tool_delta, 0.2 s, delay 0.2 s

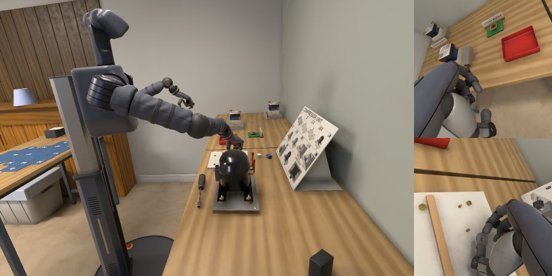R 112 502 1164, 0 100 0, 79 0 61, 9, tips 18 30 107, 18 63 108, 6 45 64, -10 41 58, -21 41 52. L -167 306 1538, 0 100 0, -97 0 -24, 17, tips 17 -24 107, 17 -70 108, 6 -43 74, -10 -40 66, -21 -39 59. Base. Camera 538, -3 32 95, 100 8 0

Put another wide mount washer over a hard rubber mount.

R478509487500500500491t500504498i501495497m500500500r500499500l500500500 L500500500t500500500i500500500m500500500r500500500l500500500
